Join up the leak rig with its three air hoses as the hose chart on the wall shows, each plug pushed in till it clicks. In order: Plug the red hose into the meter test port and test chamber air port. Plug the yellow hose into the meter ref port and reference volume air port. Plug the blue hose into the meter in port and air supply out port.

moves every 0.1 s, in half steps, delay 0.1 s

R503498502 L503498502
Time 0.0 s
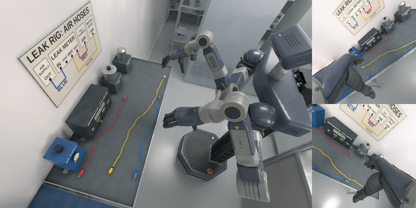C554 R540649419500600500405500531096t515488623i521606624m504606625r487607622l472604602e610649377 L537635320500600500595500469096t515512623i521394624m504394625r487393622l472396602e595638267

Lm500502500
Li498500500m500519499r500511501l500502501
Li496500500m500544485r500542494l502524507
Li495500500m501555462r502563467l506554496
Lm502541456r503551448l507561468
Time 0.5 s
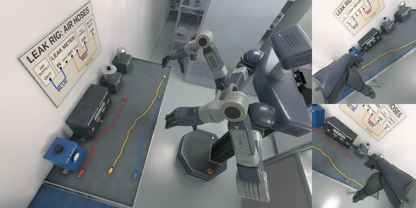C554 R540649419500600500405500531096t515488623i521606624m504606625r487607622l472604602e610648377 L537635320501600500595500469080t515512623i517394624m504439609r488437614l474423609e595638267

Li498500500m502518469l504537454
Lm501504487l502511463
Lm500501494l500500484
Lm500500495r500499495l501500495
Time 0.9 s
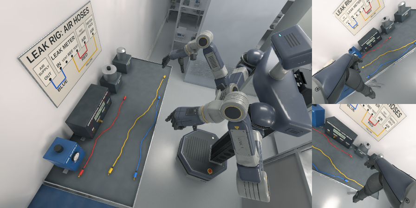C554 R540649419500600500405500531096t515488623i521606624m504606625r487607622l472604602e610648377 L537635320501600500595500469072t515512623i515395624m506456577r490461570l479461561e595638267

Rm500498500 Ll500500498
Ri498500500m500481499r500489501l500498501
Ri496500500m500456485r500458494l502476507
Ri495500500m502445462r502437467l506446496
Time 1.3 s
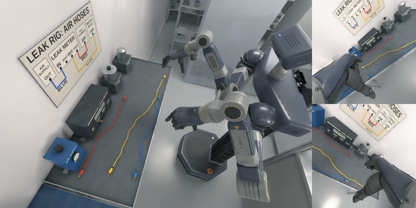C554 R540649419500600500405500531092t515488623i519606624m504584623r487590622l472598605e610648377 L537635320501600500595500469072t515512623i515394624m506456574r490460566l479461560e595638267

Rm502459456r503449447l507439468
Ri498500500m502482469r502477457l505461455
Rl501489465
Rm500499494r500500496l500501484
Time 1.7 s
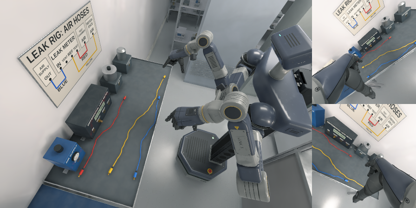C554 R540649419500600500405500531071t515488623i516605624m506543579r490540571l478538564e610648377 L537635320501600500595500469072t515512623i515394624m506456574r490460566l479461560e595638267

Rt500501500i500499500m500500495r500500495 Lt500499500i500501500
R503502502t500509501i500491501l501500497 L503500502t500491502i500509502
R503506502t500513501i500489501 L503504502t500488501i500512501e510498495
R503506499t500515501i500485501 L504506501t500485501i500515501e513498494
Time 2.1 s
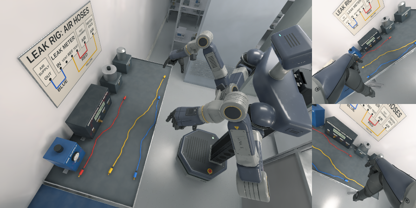C554 R540650419500600500405500531056t515498624i516595625m506544574r490540567l479539560e610649377 L537636320501600500595500469056t515502625i516405625m506456574r490460566l479461560e596637266

Rt500513500i500486500 L504502501t500489500i500512500e507500497
Rt500513500i500487500 Lt500489500i500512500
R503498502t500514500i500488500 Lt500488500i500512500
Rt500513500i500488500 Lt500496500i500504500
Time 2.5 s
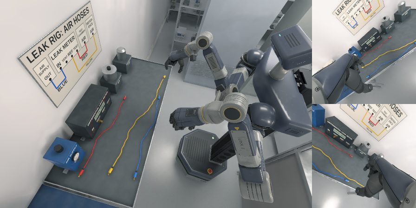C554 R540650418500600500405500531034t515512624i516580625m506544574r490540566l479539560e610649377 L537636320501600500595500469037t515490625i516419625m506456574r490460566l479461560e597637266

Rt500510500i500488500 Lt501484498i501515498m500500498r500500498l500500498
Rt500509500i500495500 Lt500498500i500502500m500500501r500500499l501500500
R507498504t500503500i500496500 L506496502t499498500i499500500m500500501
Rt500503500i499497500 Lr500500501l500500501
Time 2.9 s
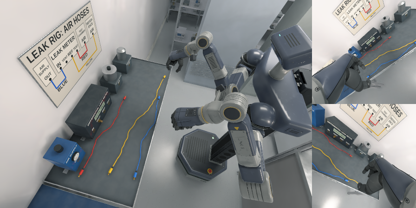C554 R540650419500600500405500531018t515524624i516571625m506543574r490540566l479539560e610649377 L538636320501600500595500469027t515483624i516425625m506456574r490460565l479461559e597637266

Rt500500499i499499500 L505498503
Rt501511498i501489498m500500499r500501498l500501498
Rt500502500i500498500m500500501r500501500l500500499
Rt500509499i501490498m500500499r500501499l500500499
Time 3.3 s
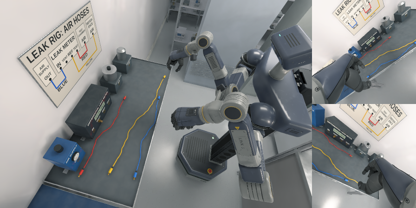C554 R540650419500600500405500531008t516530623i516563625m506543574r490540565l479539559e610649377 L538636321500600500595500469028t515484624i515423625m506456574r490460566l478461560e597637266

Rt499496501i499504501m500500501r500500501l500500501 Le477522506
Le453536517
Le443542525
Le450538525
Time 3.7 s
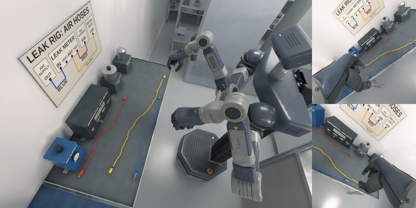C554 R540650419500600500405500531013t515526624i515567625m506543574r490540566l478539560e610649377 L538636321500600501595500469028t515484624i515423625m506456574r490460566l478461560e589643269

hold
hold
hold
R504498501
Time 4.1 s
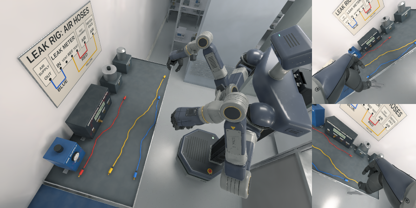C554 R540650419500600500405500531014t515526624i515567626m506543575r490540566l478539560e610649377 L538636321501600500595500469028t515484624i515423625m506456574r490460566l478461560e586645271

hold
B501500500
B506501501
B515503502
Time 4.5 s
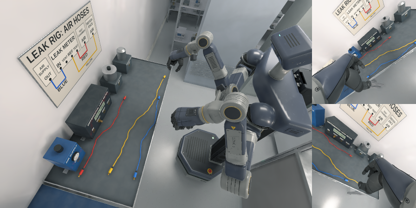C554 R540650419500600500405500531014t515526624i515567626m506543575r490540566l478539560e609649377 L538636321500600500595500469028t515484624i515423625m506456574r490460566l478461560e585645271

B526506504
B536508506
B543509507
B549510507
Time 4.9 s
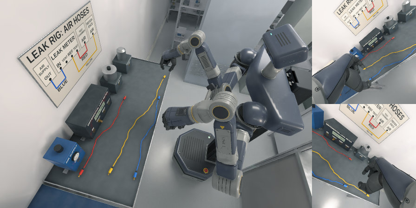C554 R521650418500600500404500529014t515526624i515567626m506543575r490540566l478539560e594649378 L521636320501600501596500471028t515484624i515423625m506456574r490460566l478461560e572646271

B552511508
B554511509
B553510509
B550510508
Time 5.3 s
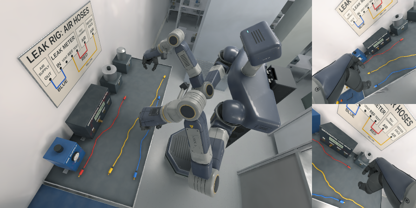C554 R496650417500600500404500527014t515526624i515567626m506543575r490540566l478539560e571649379 L498636319501600500596499473028t515484624i515423625m506456574r490460566l478461560e551645272

B545509507
B538508506
B530506504
B520504503
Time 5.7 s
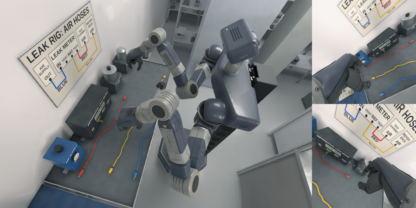C554 R480650416501600500403501525014t515526624i515567626m506543575r490540566l478539560e554649379 L483636318501600500597499475028t515484624i515423625m506456574r490460566l478461560e536645272

B510502502
hold
hold
hold
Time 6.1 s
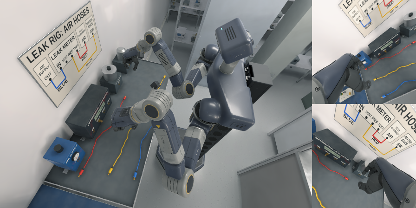C554 R479650416500600500403500525014t515526624i515567626m506543575r490540566l478539560e551649379 L483636318500600500597500475028t515484624i515423625m506456574r490460566l478461560e534645271

hold
hold
hold
hold
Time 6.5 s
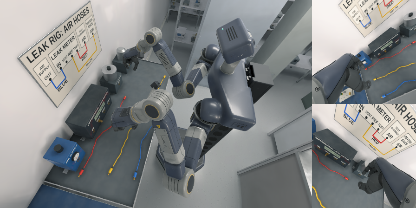C554 R478650416500600500403500525014t515526624i515567626m506543575r490540566l478539560e551649379 L482636318501600500597499475028t515484624i515423625m506456574r490460566l478461560e534645272

hold
R502508501503500499500 L497510498496502502500e512502493
R496520502508500498500 L483524493491504503500e525496488
R489536502515500495500 L467544488486506507500e541494481
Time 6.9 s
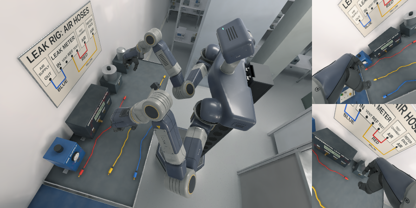C554 R478652416501600503403500525014t515526624i515567626m506543575r490540566l478539560e551651379 L481639317499600497596500474029t515484624i515423625m506456574r490460566l478461560e536645270

R486548503520500494500 L454560482482508510500e548498478
R485556505525500495500 L449572479478508512500e530514486
R483560503525500495500 L445576478475510512500e508530495
R482562502526500493500 L444576480475512512500e496546499
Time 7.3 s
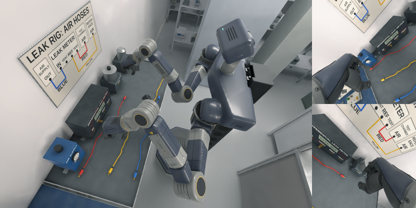C554 R474666417506597523403500525014t515526624i515567626m506543575r490540566l478539560e552662380 L467656311491597479594502466029t515484624i515423625m506456574r490460566l478461560e543647267

R482562505528500494500e498532506 L444576480475510512500e491558503
R483562503527500496500e507554512 L445578478474510514500
R484562502525498495500e505558518 L445576478474510514500
R485564505526500493500e502552518 L446576477474510514500
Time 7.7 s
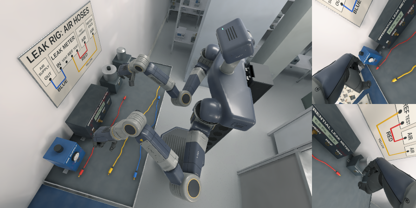C554 R470680419511590542403501525014t515526624i515567626m506543575r490540566l478539560e553673382 L454672305480591463591503459029t515484624i515423625m506456574r490460566l478461560e542658268

R484562506526500493500e503542517 L443576477475510512500
R482562505525500495500 L443578477475510512500
R483562503525500495500 L443578477474512514500
R483564503526500493500 L443578477474512514500
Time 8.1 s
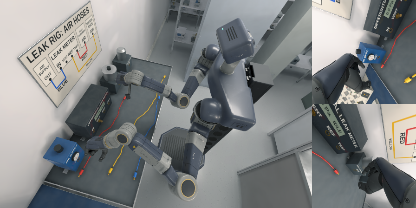C554 R466691420515581556403500525014t515526624i515567626m506543575r490540566l478539560e553682386 L443687300470582450588503452029t515484624i515423625m506456574r490460566l478461560e541668270

R483564503526498493500 L443578477475510512500e493538514
R485560505525498495500 L447576479475510512500
R487556506522500495500 L451568480476510511500
R490542505517500497500 L465552484482508510500
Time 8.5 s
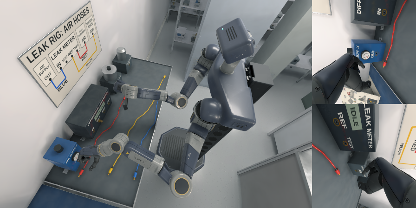C554 R462704421518568571403500525014t515526624i515567626m506543575r490540566l478539560e552688391 L430703295460569439584500446029t515484624i515423625m506456574r490460566l478461560e539675273

R496526502511500498500 L478534490488504507500
R501510503 L491516496495502504500
R502502501
hold
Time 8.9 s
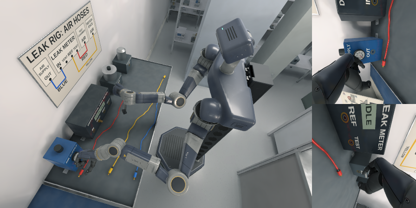C554 R461708422519564574403500525014t515526624i515567626m506543575r490540566l478539560e552689393 L427708293457564437583500444029t515484624i515423625m506456574r490460566l478461560e539678275

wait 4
R502498501
hold
hold
hold
L501496503e498512506
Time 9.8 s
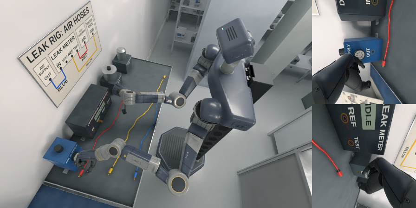C554 R461708421519564574403500525014t515526624i515567626m506543575r490540566l478539560e551689393 L427708293457564437583500444029t515484624i515423625m506456574r490460566l478461560e539678275

Le499540521
Le500562533
Le500566540
Le499562545
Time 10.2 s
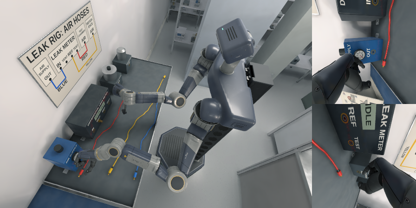C554 R461708421519564574403500525014t515526624i515567626m506543575r490540566l478539560e551689393 L426708293457565437583500444029t515484624i515423625m506456574r490460566l478461560e539689281

Le497558548
Le495554552
Le494548553
L502496501e491542554
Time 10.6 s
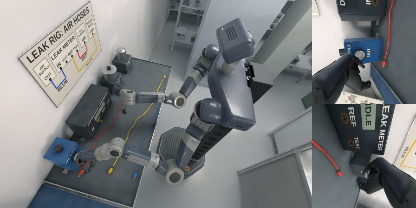C554 R461708421519564574403500525014t515526624i515567626m506543575r490540566l478539560e551689393 L426708293457565437583500444029t515484624i515423625m506456574r490460566l478461560e538701292

Le490538556
Le490534556
Le489528553
Le489524553
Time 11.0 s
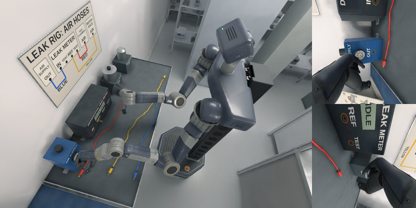C554 R461708421519564574403500525014t515526624i515567626m506543575r490540566l478539560e552689393 L426708293457565437583500444029t515484624i515423625m506456574r490460566l478461560e536709303

Le488520552
L503498499e491514539
hold
hold
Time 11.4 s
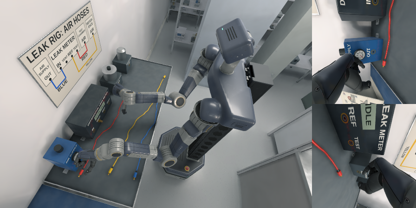C554 R461708421519564574403500525014t515526624i515567626m506543575r490540566l478539560e551689393 L426708293457565437583500444029t515484624i515423625m506456574r490460566l478461560e535712311

hold
hold
Re494506513
Re488514526
R503498502e486516532
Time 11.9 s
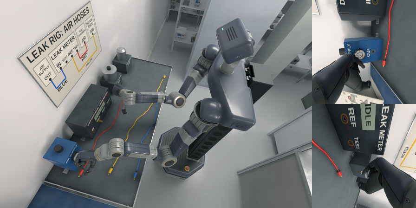C554 R461708421519564574403500525014t515526624i515567626m506543575r490540566l478539560e550691395 L426708293457565437583500444029t515484624i515423625m506456574r490460566l478461560e535712311

Re485516533
Re483512534 L503498502
R503500502500500500500e483510534
Re484508532
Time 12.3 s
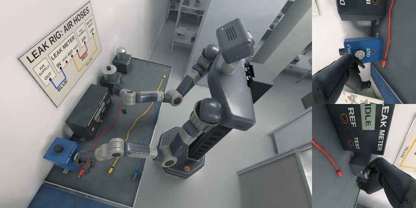C554 R461708421519564574403500524014t515526624i515567626m506543575r490540566l478539560e547694402 L426708293457565437583500444029t515484624i515423625m506456574r490460566l478461560e535712311

Re484506532
hold
Re492498512
hold
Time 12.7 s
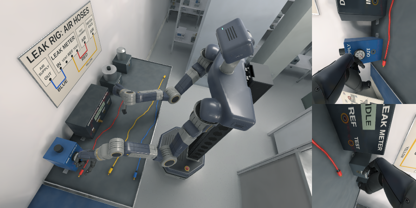C554 R461708421519564574403500525014t515526624i515567626m506543575r490540566l478539560e545695407 L426708293457565437583500444029t515484624i515423625m506456574r490460566l478461560e535712311

hold
L503500502
R502504504 L500512507499502502500
R502512504500502500500 L497528512499506502500
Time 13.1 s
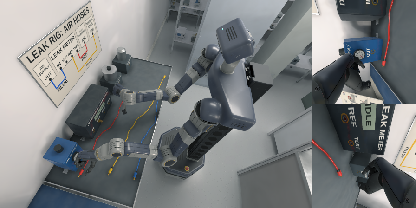C554 R461708421519564574403500525014t515526624i515567626m506543575r490540566l478539560e545695407 L426709293456564437582500443029t515484624i515423625m506456574r490460566l478461560e535712312

R502526504500504500500 L493550517500508500500
R502534504500504500500 L491564518500510500500
R502540504500504500500 L485566509500510500500
R502542504499506502500 L482558495500506500500
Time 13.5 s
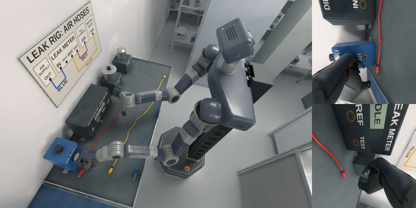C554 R461715422521564574404500528014t515526624i515567626m506543575r490540566l478539560e545696408 L423722296453564440578500438029t515484624i515423625m506456574r490460566l478461560e538714314

R504544505499506502500 L484544485
R503542507500504500500 L488532485t500495500i500504500
R503538507500504500500 L494526491499498502500t501493500i501505500m500500499
R502534504 L500520500499492502500t501484497i501514497m500500497r500500497l501499498
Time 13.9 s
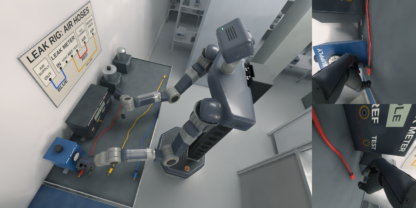C554 R461726423524564573405500532014t515526624i515567626m506543575r490540566l478539560e545697409 L420731293453564440579500438021t515478624i515427625m506456574r490460566l479461560e538714313

R503528502 L506514506500484500500t500495500i500505500m500500501r499500500l501500500
R503524502 L506506509500476500500t499498501i499502501m500500501r500500501
R503520502 L507502512500470500500t500498500i500502500m500500501r500500501l500500501
R502516501 L507498512500466500500t502481494i503519494m500500497r500500498l500500498
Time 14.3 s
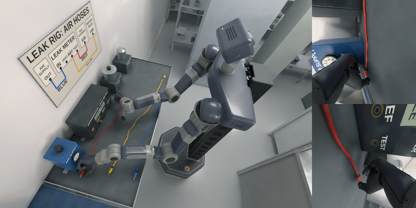C554 R461731423524564573405500532014t515526624i515567626m506543575r490540566l478539560e546697409 L421733294463564433587500451014t515473624i515432625m506457574r490460566l479461560e537715318

R502512501 L506498509500466500500t500501500i500501500m500500501r499500500l499500500
R502508501 L505496508499470502500m500500501r500500501l500500501
R503506502 L505498508499478502500t499509502i498492502
L504498505500488500500t500504501i499497501
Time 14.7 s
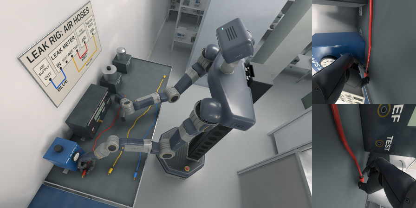C554 R461733423524564573405500532014t515526624i515567626m506543575r490540566l478539560e545697410 L422733296478564426596500471013t515473624i515433625m506457574r490460566l478461560e534715323

L503498502500494500500t500501500
hold
L502498501
Rt501500500
hold
Ri500501500
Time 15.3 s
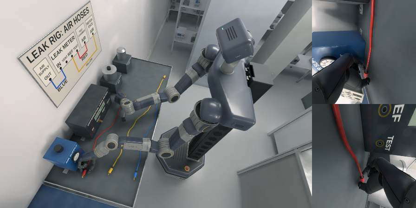C554 R461733423524564573405500532014t515526624i515567625m506543575r490540566l478539560e545697410 L423733296480564426597500474014t515474624i515432626m506457574r490460566l479461560e533714324

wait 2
Rt500505500i500495500 Lt500495500i500506500
hold
Ri500494500 Lt500495500i501507500
Rt501504500i501494500 Lt500496500i501507500
Rt500504500i501493500 Lt500496500i501507500
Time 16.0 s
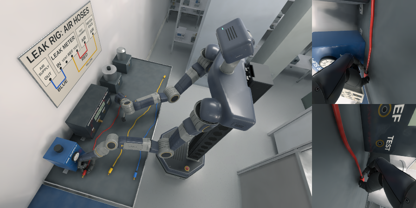C554 R461733423524564573405500532007t515531624i515563626m506543574r490540566l478539560e545697410 L422733296480564426597500474005t515468624i516440626m506457574r490460566l479461560e533714324

Rt500504500i501492499 Lt500496500i501507500
Rt500504500i501492499 Lt501495498i501508497r500500499l500500499
Rt501509497i502488496m500500499r500500499l501500499 Lt502484494i503517492m500500497r500500497l500500497
Rt502520492i504478491m500500497r500500497l501500497 Lt503474489i505526487l501500497
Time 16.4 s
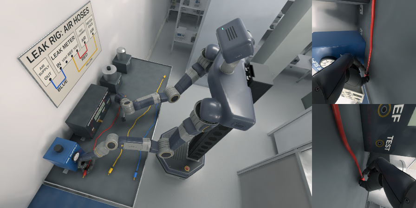C554 R461733423524564573405500532003t515533625i516559626m506543574r490540566l479539560e545697410 L422733296480564426597500474003t515468624i516443626m506457573r490460565l478461559e533714324

Rt504528487i506471485 Lt503471488i505526487m500500497r500500497
Rm500500497r500500497l501500497 Lm500500497r500500497l501499497
Rt503528488m500500497r500500497l501500498 Lm500500497
Rm500500497l500500498 Lm500500497r500500497
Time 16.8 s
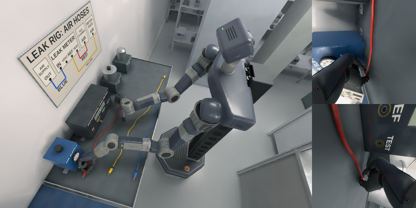C554 R461733423524564573405500532001t515534624i516558626m506544570r490540562l479539556e545697410 L423733296480564426597500474001t514467624i516444625m506456569r490460561l479460555e533714324

Rm500500497r500500497l500500498 Lt505473488m500500497r500500497l500500498
hold
R504496501500498500500i506472486m500500497r500501497l500501498 L504492501500502500500m500500497r500499497l500500498
R504486501500494500500 L510484499500506500500
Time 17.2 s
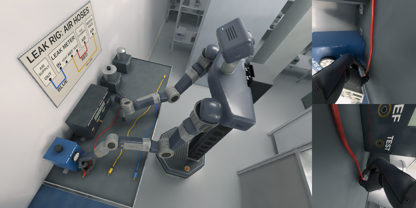C554 R461733423524564573405500530001t515534624i516557626m506544567r490540559l479540553e546698410 L423732296479564426596500473001t515466624i516444625m506456566r490459558l479460553e534715323

R503470502500486500500t503525490i505475489m500500497r500501497l500501498 L517472499500512500500t504473489m500500497l500499498
R505454503498476499500t502517494i503483493m500500497l500501498 L526458500500520500500
R507450507498470499500t502513496i502486495r500501498 L533452515500526500500m500499498r499499499
R510458514500468500500m500501498l500501499 L534456536500530500500
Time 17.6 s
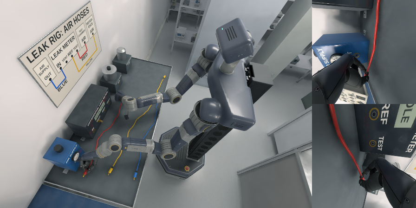C554 R461725423512565575401501515002t515534624i516558626m506544564r490541557l478541551e551704412 L427725297469564430592500460002t515466624i516444625m507456563r490459557l478459551e538717322

R511468517500466500500r499502499 L532466561501532498500
R511476519498466499500 L530474582501534498500
R510480521497466501500t502516495i503485495 L529478591501534498500
R512480522497464501500 L530480593499536497500
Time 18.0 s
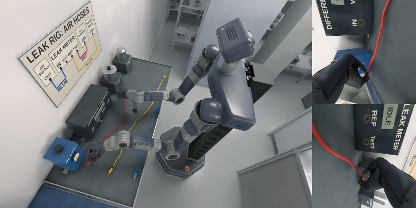C554 R462719427493565575401501490003t515533624i516558626m506545563r490543556l478542551e559712418 L433719313453565440579500438002t515466624i516444625m507455563r490458556l478459551e544719323

R512480522500464500500t502518494i503482493e532526521 L531478592501536498500
R512480522500466500500t502520492i503479491 L531478592501534498500
R512482522498466499500t503523491i504476489 L529482591501534498500
R512484525498464499500t503526489i505474488 L529484595501534498500
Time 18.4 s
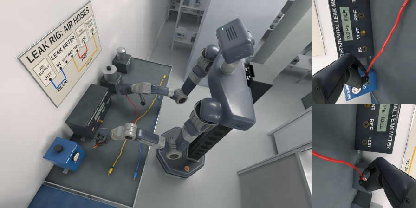C554 R464715432471566569408501460002t515534624i516558626m506545563r490543556l478542551e566717423 L439715336438566456557499418002t514466624i516444625m507455563r490458556l478459551e546721324

R512486525500464500500t504528488i505472486 L530486596501534498500
R512488525500466500500 L530488596501534498500
R511490527498466499500 L530488593501532498500t506473488r500499499l500499500
R510490525498464499500 L529490595501532498500
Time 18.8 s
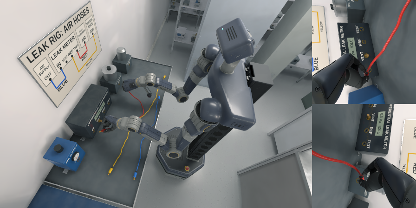C554 R465713436456567560420501440002t515534624i516557626m506545563r490543556l478542551e570720428 L444713355431566471538499407002t515466624i516444625m507455563r490458556l478459551e546721325

R510490525498464499500 L529490595501534498500e485494497
R512490525498464499500 L529490595501534498500e481492497
R512490525498466499500 L530490593501532498500
R510490525498466499500 L529490595501532498500
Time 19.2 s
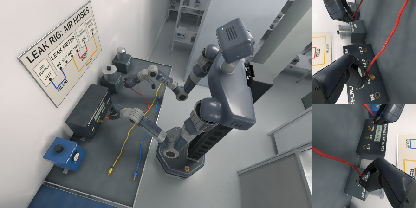C554 R467711441442567546438501421002t515534624i516557626m506545563r490543556l478542551e570721433 L450711376427567489514499401002t515466624i516444625m507455563r490457556l478458551e542719326

R510492525498464499500 L528490592500534500500
R508494524498464499500 L526492589502534501500
R505498522499466502500 L520498575503532499500
R501506517500466500500 L510504554501532498500
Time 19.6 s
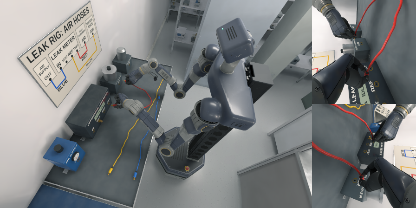C554 R468710446432567529461500408002t515534624i516557626m506545563r490543556l478542551e566719437 L455709396426567508489499401002t516466624i516444625m507455563r490457556l478458551e536717327

R497512512498472499500 L503512533501528498500
R494510506498480499500t503521492i504479491 L497512512501518498500
R496508502500488500500t502513496i502487496m500500499 L497508501500510500500
L499502497502506501500
